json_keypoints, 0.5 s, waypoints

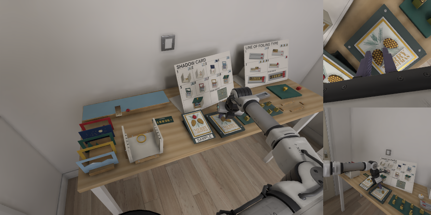R 634 -547 58, 32 -20 -93, -54 -84 0, 25. Camera 247 -31 627, 69 -28 -67, -37 -93 0
{"arm": {"points": [595.8, -522.6, 169.2, 646.4, -527.8, 58.3, 622.3, -565.5, 58.1]}}

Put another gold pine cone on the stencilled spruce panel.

{"arm": {"points": [598.6, -522.2, 146.4, 647.7, -529.9, 35.4, 626.7, -562.6, 35.2]}}
